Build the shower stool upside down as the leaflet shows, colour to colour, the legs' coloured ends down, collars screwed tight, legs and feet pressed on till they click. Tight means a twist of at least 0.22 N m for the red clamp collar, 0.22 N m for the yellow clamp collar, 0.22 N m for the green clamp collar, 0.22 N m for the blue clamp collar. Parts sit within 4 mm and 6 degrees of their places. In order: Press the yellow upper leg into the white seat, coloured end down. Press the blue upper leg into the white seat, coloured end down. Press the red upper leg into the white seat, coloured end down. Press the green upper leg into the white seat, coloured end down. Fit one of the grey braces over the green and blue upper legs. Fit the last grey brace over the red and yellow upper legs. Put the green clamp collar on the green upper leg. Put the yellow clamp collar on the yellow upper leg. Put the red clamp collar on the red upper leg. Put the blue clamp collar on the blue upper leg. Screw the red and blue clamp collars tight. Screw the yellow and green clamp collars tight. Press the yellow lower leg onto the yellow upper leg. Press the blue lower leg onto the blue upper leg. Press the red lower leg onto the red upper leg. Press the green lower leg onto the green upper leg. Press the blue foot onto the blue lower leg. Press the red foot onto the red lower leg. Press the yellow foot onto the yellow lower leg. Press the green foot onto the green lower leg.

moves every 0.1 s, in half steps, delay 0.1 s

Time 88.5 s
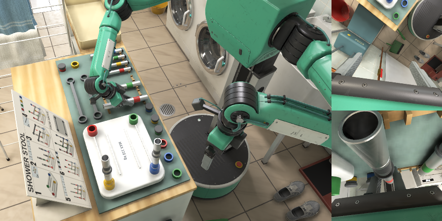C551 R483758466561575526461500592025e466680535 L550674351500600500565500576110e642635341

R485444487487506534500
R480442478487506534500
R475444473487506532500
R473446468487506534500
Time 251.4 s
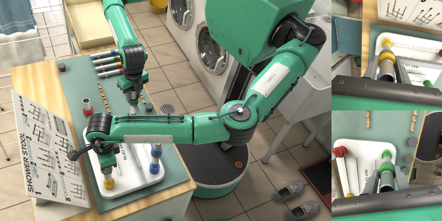C551 R487721438499600501584500554036e462663527 L469723363500600499472501596037e563654365

R505500497498614499500 L501498503500606500500
R503500497497612501500 L501498503500606500500
R503500497497612501500 L501496503500608500500e491502508
R503500497497614501500 L501496503500608500500
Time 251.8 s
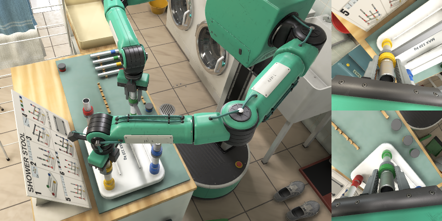C551 R487721438500600501597500476036e462665527 L469723363500600499546501589037e563654365

R501500498497614501500 L501496503500608500500
R501500498499614502500 L501496503500608500500e487498508
R501500498499612502500 L501496504500608500500
R500500500499612502500 L501496504498608499500
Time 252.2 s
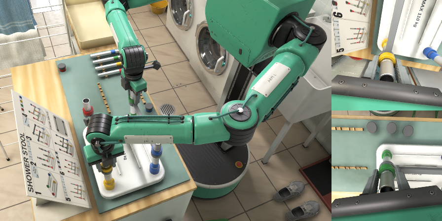C551 R488721438500600501550501413036e463670527 L469723362500600499595501532037e563654365

R498500499499614502500 L503496503498608499500e489502507
R498500499499614502500 L503496503500608500500
R499500502499614502500 L503496503501606498500
R499500502500614500500 L503496503501606498500e493496508
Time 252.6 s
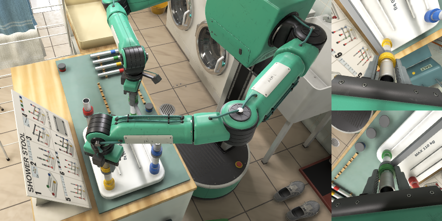C551 R488721438500600501472501404037e465674527 L469723362499600499590500457037e563654365

R501500503500608500500e508520496 L503496503500602500500
R501500503500572500500 L503496503500568500504
L502496501500528500504
hold
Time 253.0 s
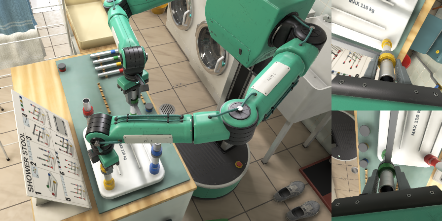C551 R487721438500600501423500436037e466678528 L469723363500600499554499416037e562653365

R502500501500502500500
hold
hold
R502500501500502500514 L501496503499502502514
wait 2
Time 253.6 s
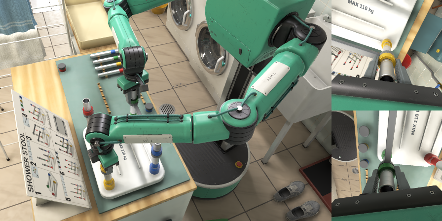C551 R487721438500600501422500437040e466678527 L469723363500600499553500415044e562653365

R503498503
R503496503500476500500 L504498501
R501498503500432500500
R502498501500398500500
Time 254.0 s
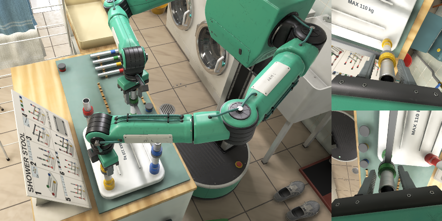C551 R488721438500600501426500433050e466678528 L469723363499600499553500415050e563653365

R502498501499386502500
R502498501499386502500
R501498503500386500500
R501498503500386500500
